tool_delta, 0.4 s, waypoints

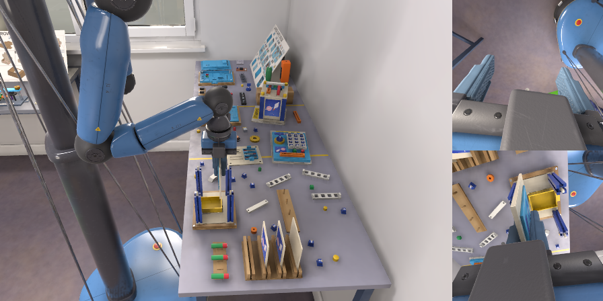R -19 617 725, 1 100 -1, -100 1 1, 10. L -499 628 1341, 0 100 0, 42 0 -91, 94. Base. Camera 846, 0 60 80, 100 0 0

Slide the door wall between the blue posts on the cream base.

R445576528500499494490 L500500500 B500500500
